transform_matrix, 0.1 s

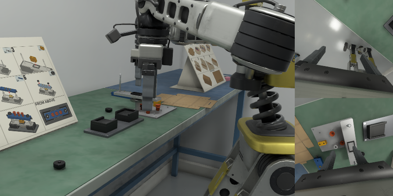R 361 -209 116, 0 0 -100, 39 92 0, 54. L 301 292 166, 0 0 -100, 0 -100 0, 110. Base. Camera 255 1020 331, 7 -97 -22, -100 -8 5
right matrix: -0.922 0.387 -0.005 0.361 0.387 0.922 0.000 -0.209 0.005 -0.002 -1.000 0.116; gripper: 0.054
left matrix: 1.000 0.001 -0.002 0.301 0.001 -1.000 0.001 0.292 -0.002 -0.001 -1.000 0.166; gripper: 0.110
base: 0.000 0.000 0.000

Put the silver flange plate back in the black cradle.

right matrix: -0.922 0.387 -0.002 0.373 0.387 0.922 0.003 -0.189 0.003 0.002 -1.000 0.123
left matrix: 1.000 0.001 -0.001 0.301 0.001 -1.000 0.000 0.292 -0.001 0.000 -1.000 0.166
